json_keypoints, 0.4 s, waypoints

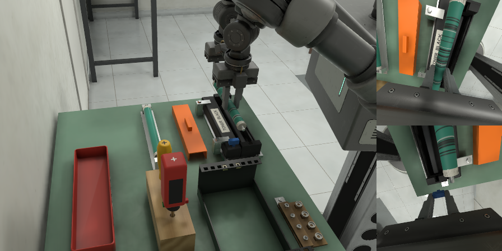R 400 -185 89, 0 0 -100, 97 23 0, 27. L 388 0 111, 2 1 -100, -97 -23 -2, 22. Base. Camera 521 810 646, -2 -80 -60, -100 0 3
{"right": {"points": [399.5, -185.0, 208.9, 376.9, -190.7, 88.9, 422.3, -179.8, 88.9]}, "left": {"points": [385.2, -0.6, 231.1, 367.3, -4.8, 110.6, 408.6, 5.0, 111.6]}, "base": [0.0, 0.0, 0.000]}

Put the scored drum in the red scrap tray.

{"right": {"points": [399.8, -185.0, 208.8, 390.0, -187.8, 88.8, 409.4, -183.1, 88.8]}, "left": {"points": [510.3, 69.3, 236.0, 506.2, 68.2, 115.0, 537.7, 75.7, 118.2]}, "base": [0.1, 0.0, 0.000]}
